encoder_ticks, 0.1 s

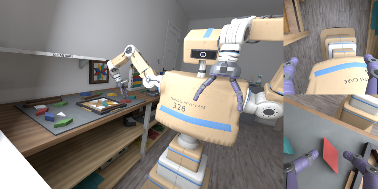R joints 25 135 -91 91 -63 58 19, -82 -581 841, -20 45 -87, 92 40 0, 48, tips 0 -33 146, 0 32 147. L joints 162 13 -91 109 -74 65 -74, 228 97 1032, 0 0 -100, -1 -100 0, 126, tips 0 75 146, 0 -74 147. Torso joints 318. Base. Camera 779 104 1145, -83 -51 -24, -54 83 11
2329,3585,1014,3083,1327,2713,2259,48,0,-33,146,0,32,147,3890,2193,1007,3292,1207,2787,1201,126,0,75,146,0,-74,147,318,0,0,2048

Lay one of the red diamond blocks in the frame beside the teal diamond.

2331,3583,1013,3082,1328,2710,2261,49,0,-33,146,0,32,147,3890,2193,1007,3292,1207,2787,1201,126,0,75,146,0,-74,147,318,0,0,2048
